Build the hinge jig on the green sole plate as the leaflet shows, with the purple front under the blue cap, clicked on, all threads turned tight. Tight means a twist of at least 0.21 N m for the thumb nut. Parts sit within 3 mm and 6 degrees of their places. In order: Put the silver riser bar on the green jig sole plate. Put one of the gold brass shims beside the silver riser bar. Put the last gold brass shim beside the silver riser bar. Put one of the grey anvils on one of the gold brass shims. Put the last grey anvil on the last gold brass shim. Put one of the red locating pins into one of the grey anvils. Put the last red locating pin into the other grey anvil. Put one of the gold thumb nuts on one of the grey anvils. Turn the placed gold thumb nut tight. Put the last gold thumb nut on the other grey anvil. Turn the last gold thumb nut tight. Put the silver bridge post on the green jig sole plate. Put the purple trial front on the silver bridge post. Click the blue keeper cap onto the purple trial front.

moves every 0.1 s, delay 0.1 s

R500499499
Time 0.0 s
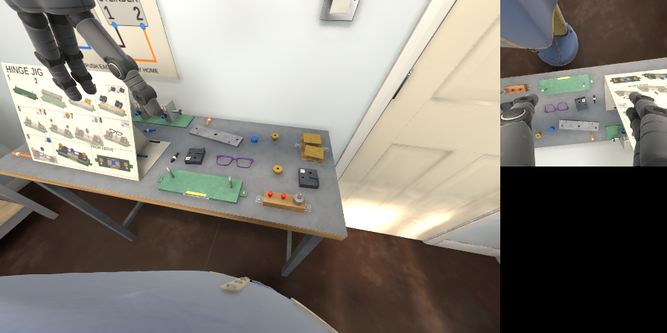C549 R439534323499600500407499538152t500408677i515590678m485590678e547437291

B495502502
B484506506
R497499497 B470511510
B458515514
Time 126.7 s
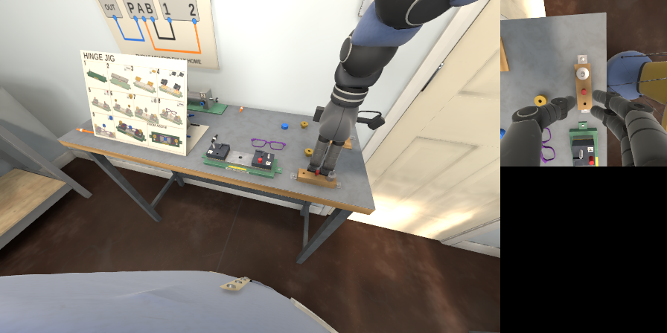C549 R549586329500600501462501408026t500475677i515524678m485524678e627447270

R498511499
R498509499500500500500
R498507500
R499506500
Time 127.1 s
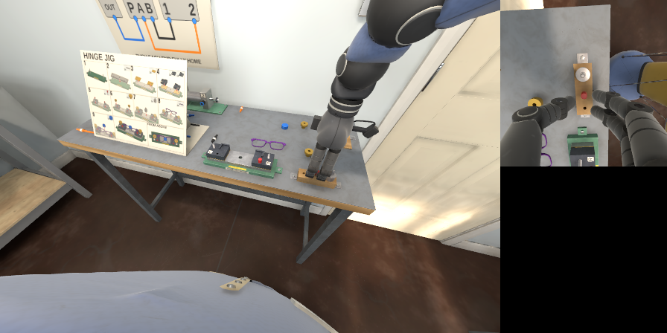C549 R549591329500600500462500407026t500475677i515524678m485524678e627449273

R499505499
R499503499
hold
hold
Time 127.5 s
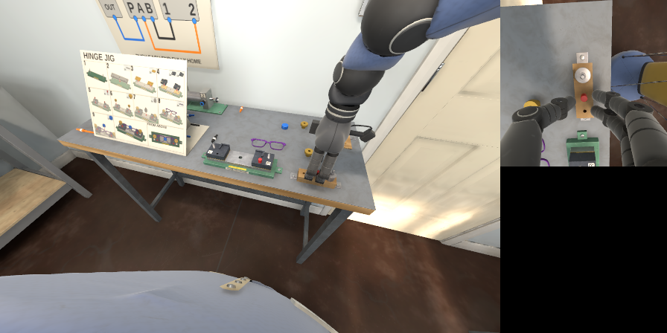C549 R549594329500600500462500407026t500475677i515524678m485524678e627450275

hold
Rt500505500i500496500m500496500
hold
Rt500505500i500496500m500496500
Rt500505500i500496500m500496500
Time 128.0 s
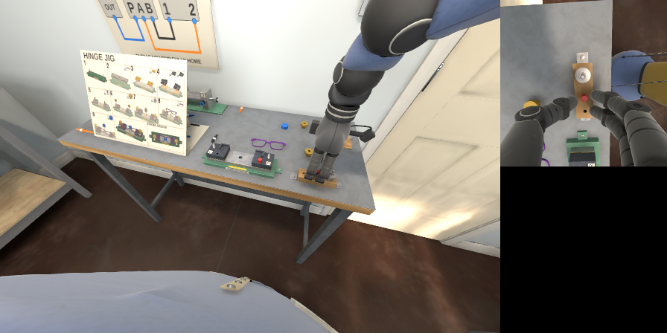C549 R549594329500600500462500407019t500479677i515521678m485521678e627450275

Rt500505500i500496500m500496500
Rt500505500i500496500m500496500
Rt500505500i500496500m500496500
Rt500505500i500496500m500496500
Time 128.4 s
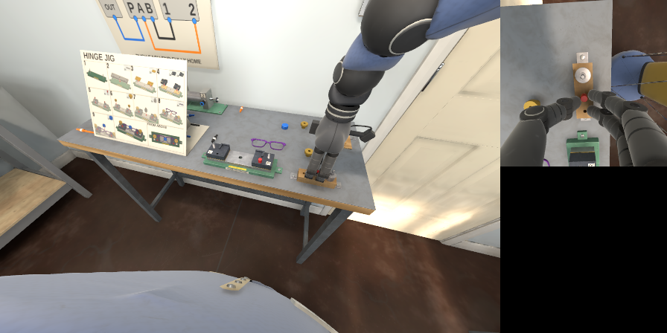C549 R549594329500600500462500407009t500485677i515516678m485516678e627450275

Rt500505500i500496500m500496500
Rt500501500i500501500m500496500
Rt500499500m500496501
Rm500496500
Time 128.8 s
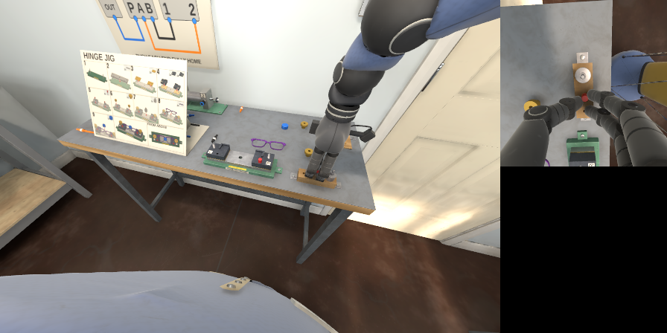C549 R549594329500600500462500407004t500487677i515516678m485512678e627450275

Ri500499500m500495500
Rt500504498i500497499m500499499
Rt500508497i500495498m500498498
Rt500510497i500493498m500497498
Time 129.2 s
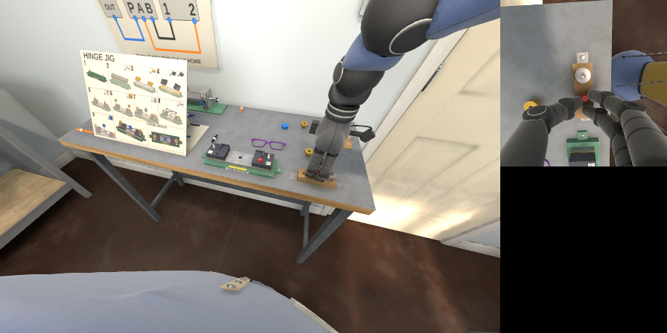C549 R549594329500600500462500407002t500488677i515516678m485508678e627450275

Rt500508497i500493498
hold
R499497499
R499493499
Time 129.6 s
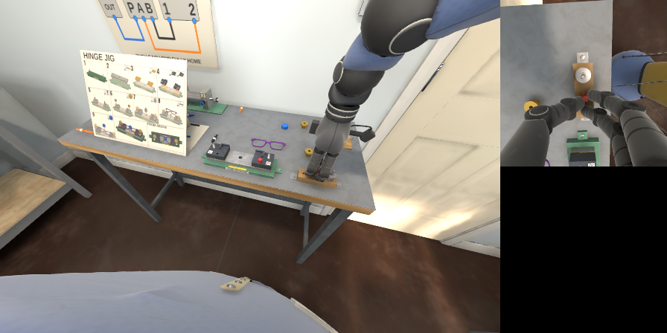C549 R549594329500600500462500407000t500490676i515516678m485506676e627450275

R498488499i500492497
R498484500e500494489
R498483500e500493489
R499484500e501495490
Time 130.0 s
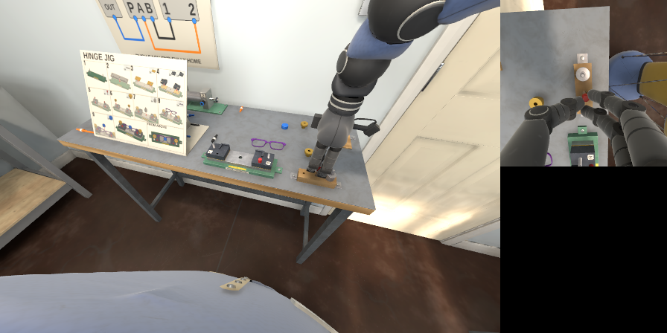C549 R549589329500600500462500407000t500490676i515516678m485506676e627448272

R499488499e502497493
Re502499497
hold
hold
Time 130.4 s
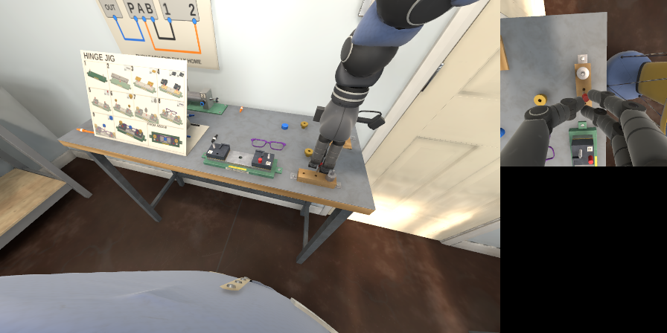C549 R549585329500600500462500407000t500490676i515516678m485506676e627446269

hold
R498489500
R496480500500498500500
R486475502499494500500
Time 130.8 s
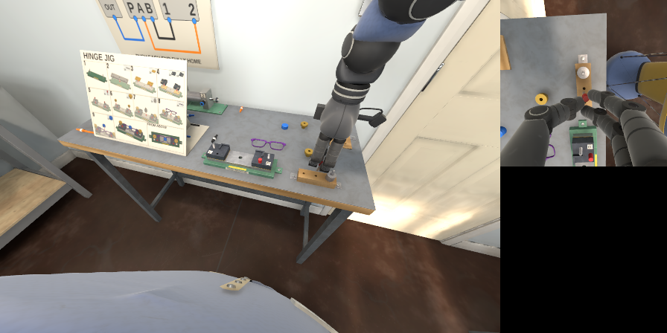C549 R548582329500600500463500407000t500490676i515516678m485506676e626446268

R475475505499489499500e479488500
R462484509498484499500e467488513
R453494510498480499500e461491524
R449499511498477499500e458494529
